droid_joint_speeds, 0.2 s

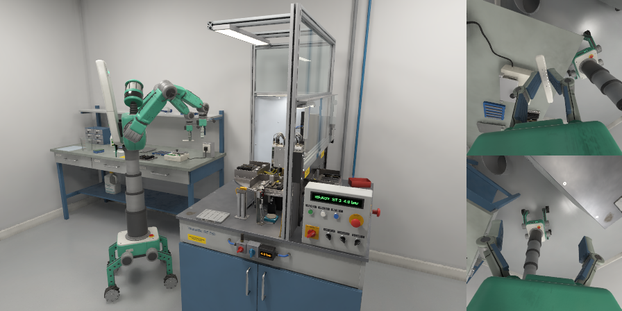R joints 145 11 29 93 -28 -63 53, 521 -179 408, 0 0 -100, -34 -94 0, 116. L joints 143 -13 -12 102 25 -45 -37, 510 293 306, 0 0 -100, -28 -96 0, 14. Torso joints 423. Base. Camera 2 -2338 781, 32 92 -23, 94 -33 0

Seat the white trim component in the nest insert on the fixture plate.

[0.00, -0.02, 0.01, -0.01, 0.01, 0.00, 0.01, 0.00, 0.00, 0.02, -0.01, 0.00, 0.00, 0.01, -0.01, 0.92, 0.000, 0.263, -0.102, -0.24]
